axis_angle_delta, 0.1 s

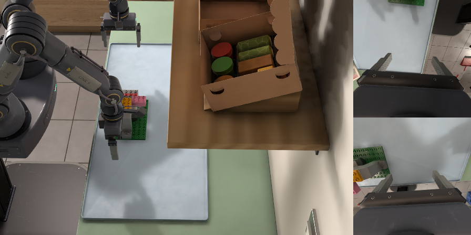R 421 -199 111, 1 0 -100, 1 -100 0, 110. L 401 240 155, 0 -1 -100, -100 -1 0, 110. Base. Camera 646 -1364 1449, -2 69 -72, 100 2 -1

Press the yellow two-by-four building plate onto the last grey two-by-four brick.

done
